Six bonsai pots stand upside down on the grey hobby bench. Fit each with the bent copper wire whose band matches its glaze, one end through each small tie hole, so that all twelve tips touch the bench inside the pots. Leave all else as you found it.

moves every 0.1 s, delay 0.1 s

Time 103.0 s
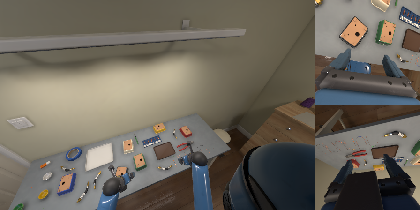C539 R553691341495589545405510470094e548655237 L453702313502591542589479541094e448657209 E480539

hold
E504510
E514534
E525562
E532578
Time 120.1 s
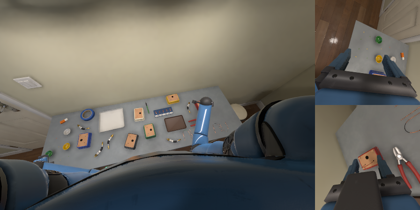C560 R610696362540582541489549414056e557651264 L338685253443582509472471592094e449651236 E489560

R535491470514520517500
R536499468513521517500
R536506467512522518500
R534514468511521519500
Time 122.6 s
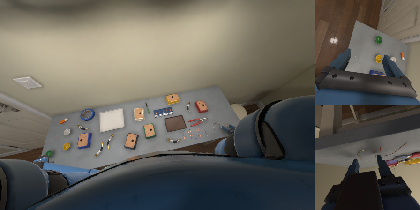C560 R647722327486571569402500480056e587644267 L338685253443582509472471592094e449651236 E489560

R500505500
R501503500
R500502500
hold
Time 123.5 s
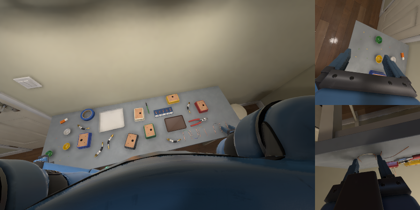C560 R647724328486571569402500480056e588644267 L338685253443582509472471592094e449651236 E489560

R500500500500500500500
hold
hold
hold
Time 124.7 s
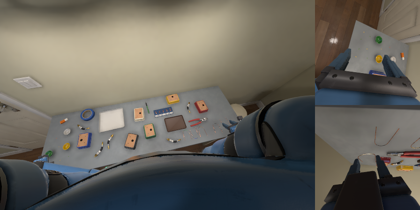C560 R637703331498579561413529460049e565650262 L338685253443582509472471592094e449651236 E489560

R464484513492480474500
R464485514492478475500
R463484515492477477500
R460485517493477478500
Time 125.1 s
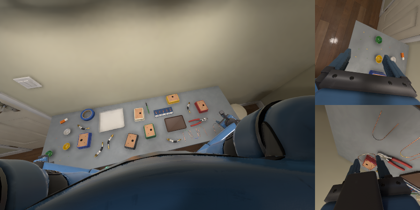C560 R621696336512584552447550431049e552651255 L338685253443582509472471592094e449651236 E489560

R459489520493475479500
R457494521493474480500
R456498522495473482500
R455501521495472483500
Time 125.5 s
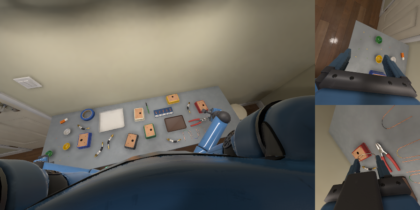C560 R602693345518585550494552415049e549651249 L338685253443582509472471592094e449651236 E489560

R455501520496471484500
R453501518497470486500
R451502515497470487500
R451502512498470487500
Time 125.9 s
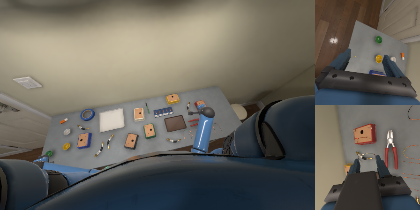C560 R581694353515584553544542420049e551650246 L338685253443582509472471592094e449651236 E489560

R450501509498469489500
R449501507498468490500
R449501505499468490500
R450501503500468490500
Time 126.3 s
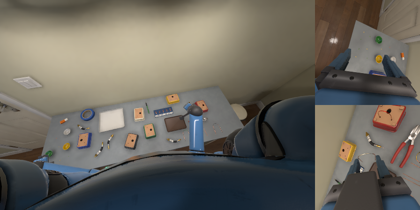C560 R559694357505583555582529450049e554650244 L338685253443582509472471592094e449651236 E489560

R450501501500468490500
R449501499500468491500
R449500498500467492500
R450500497500467493500
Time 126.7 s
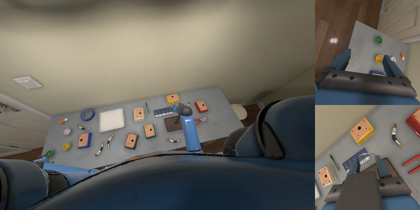C560 R537694356490583554599514496049e556650246 L338685253443582509472471592094e449651236 E489560

R450500496500467495500
R451500496499467496500
R451500497499466497500
R451500498499466499500
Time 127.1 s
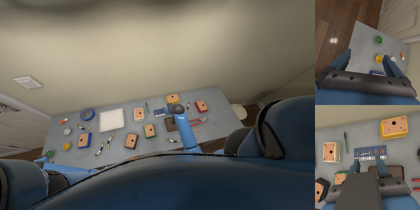C560 R515694355472585545589506545049e555651252 L338685253443582509472471592094e449651236 E489560

R451500499499466501500
R451500500500466503500
R451501501501467504500
R451502502501467506500
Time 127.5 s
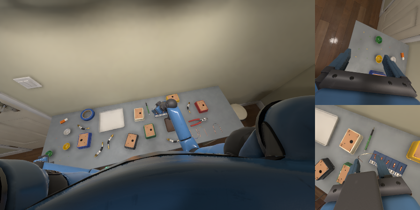C560 R493695354452584525556507583049e551651265 L338685253443582509472471592094e449651236 E489560

R450503503502467507500
R450504504503468509500
R450503505504468510500
R452503505506470511500
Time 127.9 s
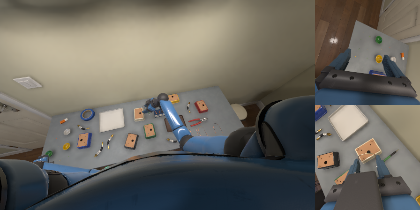C560 R471697355436577501509506599049e542647282 L338685253443582509472471592094e449651236 E489560

R465507504505478509500
R481512502503487506500
R494512501502494503500
R499509501
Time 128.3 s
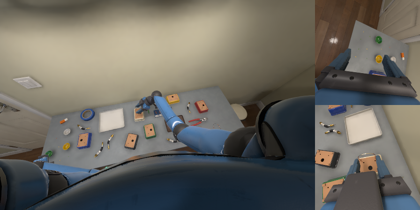C560 R460702356430571489484500599049e536642292 L338685253443582509472471592094e449651236 E489560

R501505501
hold
R500500501
hold
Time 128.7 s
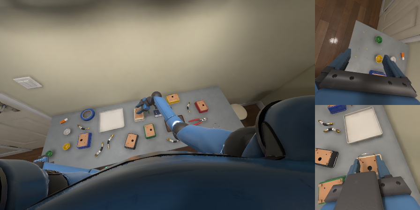C560 R460703356430571489485500599049e536642293 L338685253443582509472471592094e449651236 E489560

R500500500
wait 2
R500501499
R500503498500500501500
R500503498
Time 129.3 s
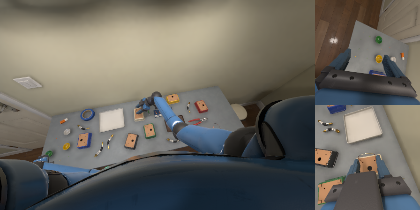C560 R460704356430570489485500599049e536642293 L338685253443582509472471592094e449651236 E489560

R501503499
R501503500
R500503500
R500503500
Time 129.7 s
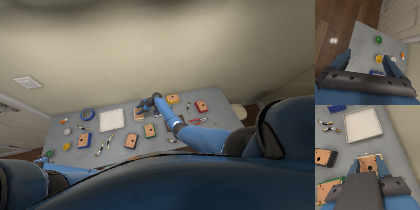C560 R460705356430570489485500599049e536642293 L338685253443582509472471592094e449651236 E489560

R500503500
hold
hold
hold
R500503500
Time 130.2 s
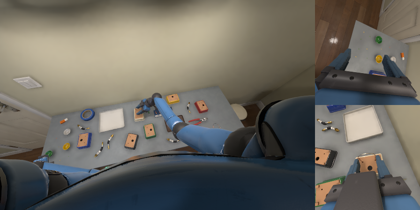C560 R460706356430570489485500599049e536642293 L338685253443582509472471592094e449651236 E489560

R500508500
R500511500
R500512500
R500512500
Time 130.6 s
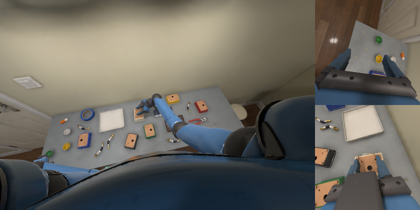C560 R460710356430570489485500599049e535641295 L338685253443582509472471592094e449651236 E489560

R500510500
R500506500500501500500
R500504499
hold
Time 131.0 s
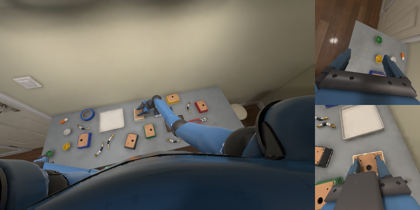C560 R460714356429570490485500599049e534640296 L338685253443582509472471592094e449651236 E489560

R501500500500500500507
hold
hold
hold
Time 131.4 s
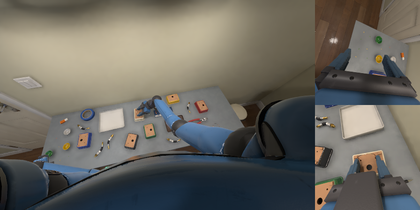C560 R460714356429570490486500599049e534640296 L338685253443582509472471592094e449651236 E489560

hold
hold
hold
hold
R503492500
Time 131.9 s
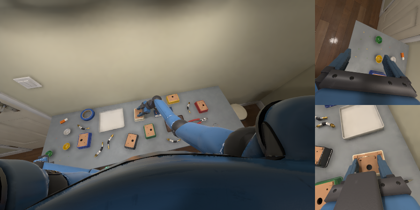C560 R460714356429570490486500599056e534640296 L338685253443582509472471592094e449651236 E489560

R506484501
R512474501500501499500
R518468501501503497500
R531473498504509492500
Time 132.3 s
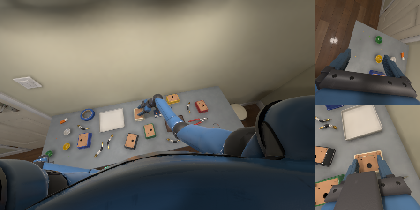C560 R465705356430571491487500599056e539644290 L338685253443582509472471592094e449651236 E489560

R543483496507514488500
R552487494508518486500
R558487493509520484500
R562489494511522484500
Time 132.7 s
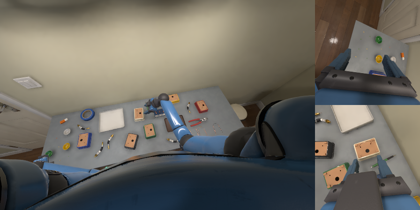C560 R484697354445582513509490599056e548650270 L338685253443582509472471592094e449651236 E489560

R564492496512522486500
R565496498511522488500
R565498501511522490500
R564500504509521493500
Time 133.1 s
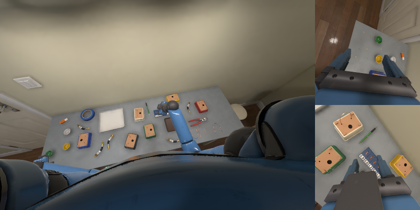C560 R512694353471586542536470588056e556651252 L338685253443582509472471592094e449651236 E489560

R564501506507520496500
R564501507504519497500
R564501506501518498500
R564501502499518499500
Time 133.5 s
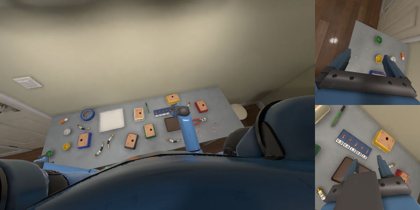C560 R540694356490583554558461571056e555650244 L338685253443582509472471592094e449651236 E489560

R564502495496519499500
R562505487489519499500
R559509478482519499500
R553513472476518499500
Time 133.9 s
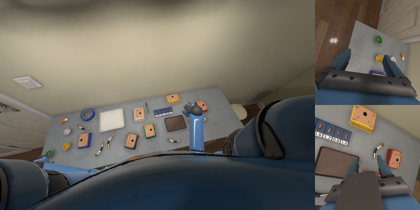C560 R567695352504589545575467557056e552651248 L338685253443582509472471592094e449651236 E489560

R544516468472517498500
R535517468470516497500
R529517469468515496500
R524517470468515496500
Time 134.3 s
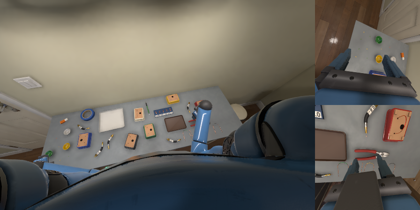C560 R585702338513599504588486546056e555651262 L338685253443582509472471592094e449651236 E489560

R520517470468514495500
R519520470469514494500
R518524470470514494500
R514524476474512495500
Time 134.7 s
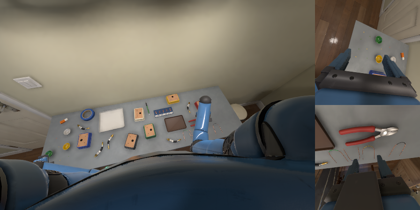C560 R594711325516588456596497529056e561648278 L338685253443582509472471592094e449651236 E489560

R508521487480507497500
R503517495486503499500
R500512499493501499500
R499507499498501500500
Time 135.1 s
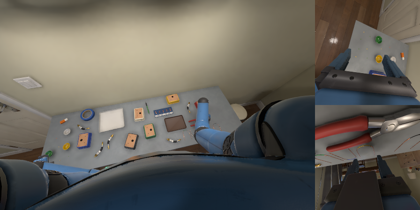C560 R597720320514572432598500520056e566643292 L338685253443582509472471592094e449651236 E489560

R500503499
R500501500500500500500
hold
hold
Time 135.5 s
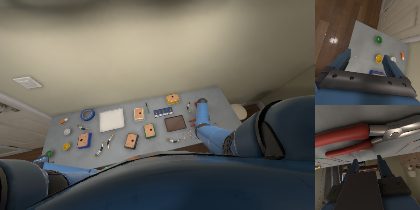C560 R597721320514571431598500519056e566643293 L338685253443582509472471592094e449651236 E489560

R500500500
hold
hold
R500503499500499500500
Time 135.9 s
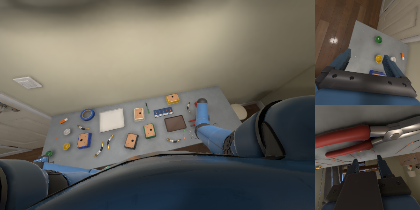C560 R597721320514571431598500519056e566643293 L338685253443582509472471592094e449651236 E489560

R500506499
R500506500
R500505500
R499503500
